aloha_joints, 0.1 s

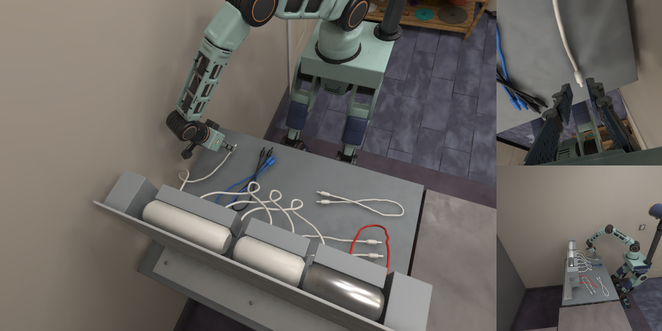R joints 28 54 -2 82 -6 66 165, 425 -266 66, -38 8 -92, -19 -98 0, 27. Torso joints 357. Base. Camera 858 149 948, -38 -30 -87, -40 90 -14
[0.497, 0.950, -0.035, 1.430, -0.106, 1.148, 2.871, 0.19, 0.357, 0.000, 0.000, 0.000]

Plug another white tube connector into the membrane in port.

[0.479, 0.961, -0.063, 1.433, -0.082, 1.131, 2.855, 0.19, 0.357, 0.000, 0.000, 0.000]
